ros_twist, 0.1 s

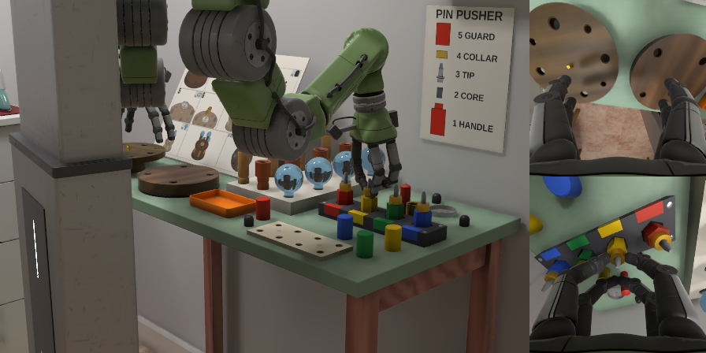R 458 -45 74, 15 -2 -99, 15 99 0, 16, tips 19 -16 147, 18 16 146, -18 6 143, -18 -5 143. L 196 494 109, 0 0 -100, 34 -94 0, 126, tips 18 74 147, 18 -74 147, -18 -74 147, -18 74 147. Base. Camera -422 -1125 448, 49 84 -25, 86 -50 0

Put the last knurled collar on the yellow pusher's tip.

right_twist: {linear: {x: -0.019, y: -0.031, z: -0.002}, angular: {x: 0.04, y: 0.02, z: -2.14}}
right_gripper: {position: 0.001}
right_thumb: {thumb_x: 0.000, thumb_y: 0.000, thumb_z: 0.000}
right_index: {index_x: 0.000, index_y: 0.000, index_z: 0.000}
right_middle: {middle_x: 0.000, middle_y: 0.000, middle_z: 0.000}
right_ring: {ring_x: 0.000, ring_y: 0.000, ring_z: 0.000}
left_twist: {linear: {x: 0.000, y: 0.000, z: 0.000}, angular: {x: 0.00, y: 0.00, z: 0.00}}
left_gripper: {position: 0.126}
left_thumb: {thumb_x: 0.000, thumb_y: 0.000, thumb_z: 0.000}
left_index: {index_x: 0.000, index_y: 0.000, index_z: 0.000}
left_middle: {middle_x: 0.000, middle_y: 0.000, middle_z: 0.000}
left_ring: {ring_x: 0.000, ring_y: 0.000, ring_z: 0.000}
cmd_vel: {linear: {x: 0.000, y: 0.000}, angular: {z: 0.00}}
